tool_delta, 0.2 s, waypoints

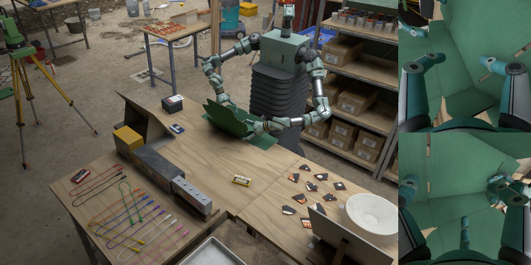R 146 1170 1745, 31 81 -50, 43 -59 -69, 118, tips 0 -90 139, 48 28 147, -48 28 147. L 241 1213 1617, -77 51 39, 64 59 49, 78, tips 0 39 145, 42 -24 146, -47 -27 147. Base. Camera 2030, -2 60 80, 100 4 0

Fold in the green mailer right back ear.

R495456451512507488482t500531508i500500500m500500500 L496505502504497506504t500510502i500500500m505502500 B500500500
